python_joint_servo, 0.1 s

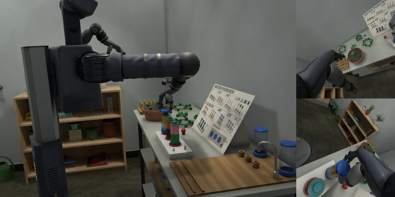R joints 90 31 -103 91 119 -51 -53, 498 -30 164, 0 -1 -100, -17 99 -1, 49, tips 14 15 124, 24 79 125, 6 78 125, -10 40 59, -21 39 54. L joints 94 89 -54 120 96 -90 23, 403 378 427, 0 0 -100, -98 18 0, 96, tips 15 12 123, 21 -106 124, 4 -106 125, -13 -107 122, -28 -104 102. Torso joints 713. Base. Camera -261 -1140 502, 50 85 -20, 86 -51 -5
right.servo_j([1.570, 0.548, -1.794, 1.593, 2.076, -0.896, -0.923])
right.gripper.move(0.049)
right.move_thumb(0.014, 0.015, 0.124)
right.move_index(0.024, 0.079, 0.125)
right.move_middle(0.006, 0.078, 0.125)
right.move_ring(-0.010, 0.040, 0.059)
right.move_little(-0.021, 0.039, 0.054)
left.servo_j([1.633, 1.554, -0.946, 2.102, 1.677, -1.562, 0.403])
left.gripper.move(0.096)
left.move_thumb(0.015, 0.012, 0.123)
left.move_index(0.021, -0.106, 0.124)
left.move_middle(0.004, -0.106, 0.125)
left.move_ring(-0.013, -0.107, 0.122)
left.move_little(-0.028, -0.104, 0.102)
torso.move(0.713)
base.move(0.000, 0.000, 0.000)

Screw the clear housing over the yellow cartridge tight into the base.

right.servo_j([1.701, 0.582, -1.969, 1.758, 1.873, -0.616, -0.410])
right.gripper.move(0.034)
right.move_thumb(0.017, 0.033, 0.121)
right.move_index(0.023, 0.070, 0.124)
right.move_middle(0.006, 0.070, 0.123)
right.move_ring(-0.010, 0.041, 0.057)
right.move_little(-0.021, 0.039, 0.053)
left.servo_j([1.634, 1.551, -0.943, 2.095, 1.679, -1.568, 0.399])
torso.move(0.711)
